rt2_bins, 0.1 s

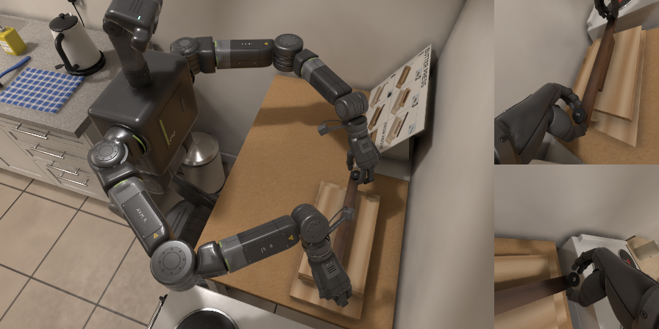R 623 -283 148, 0 -1 -100, 75 -66 0, 38, tips 15 20 124, 24 73 125, 6 73 125, -10 40 62, -22 40 55. L 623 78 147, 0 1 -100, -70 71 1, 38, tips 15 -20 124, 24 -73 125, 6 -73 125, -10 -40 61, -21 -40 55. Base. Camera 561 -573 1045, -25 53 -81, 94 34 -6

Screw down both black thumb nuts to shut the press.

0 128 128 128 128 127 158 152 128 128 128 128 128 128 128 128 128 128 128 128 128 128 128 128 128 128 128 127 159 152 128 128 128 128 128 128 128 128 128 128 128 128 128 128 128 128 128 128
